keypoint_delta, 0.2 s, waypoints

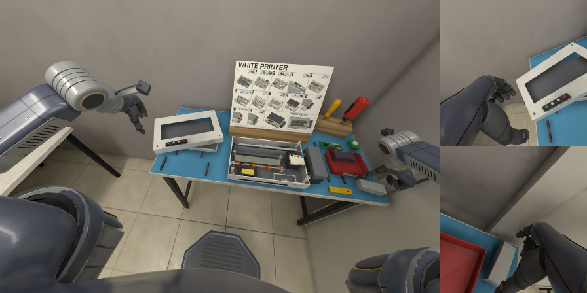R 651 558 248, 0 100 0, 94 0 -33, 71, tips 15 -12 123, 15 105 124, 7 43 74, -10 40 66, -21 39 59. L -272 359 379, 4 100 4, 24 2 -97, 68, tips 15 -5 124, 21 -88 126, 3 -88 126, -12 -88 122, -27 -90 109. Base. Camera 1431, 0 80 60, 100 0 0

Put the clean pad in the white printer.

R500509499505501499496501501t500500500i500500500m500500500r500500499l500500500 L500500500502500496499500505t500500500i500500500m500500500r500500500l500499500 B500500500
